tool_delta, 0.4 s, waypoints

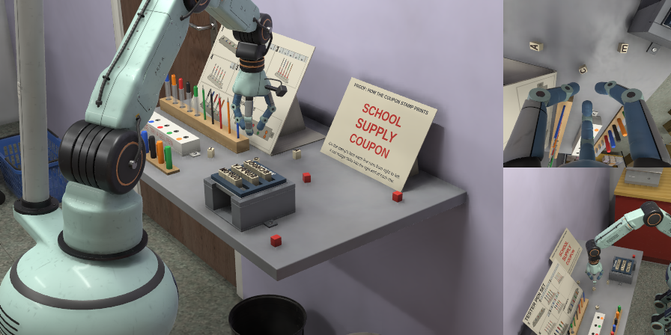R -27 755 1833, -4 100 1, -93 -4 -36, 28, tips 0 -22 146, 19 11 147, -19 11 147. Base. Camera 868, -2 43 90, 100 4 0

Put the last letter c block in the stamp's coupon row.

R497496567503505449501t500500500i500500500m500500500
